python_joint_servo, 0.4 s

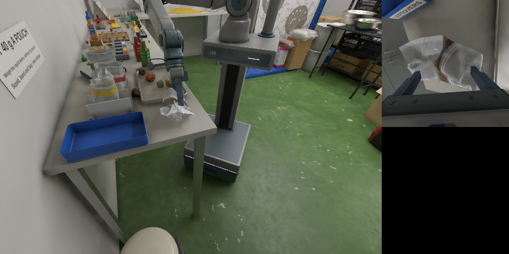R joints 76 83 70 123 78 -41 105, 525 -79 863, 39 30 -87, -71 -51 -50, 108. Torso joints 599. Base. Camera 1029 191 1236, -69 -30 -66, -40 92 0
arm.servo_j([1.325, 1.453, 1.225, 2.145, 1.364, -0.707, 1.830])
arm.gripper.move(0.108)
torso.move(0.599)
base.move(0.000, 0.000, 0.000)

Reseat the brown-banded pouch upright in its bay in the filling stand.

arm.servo_j([1.202, 1.402, 1.198, 2.092, 1.408, -0.822, 1.874])
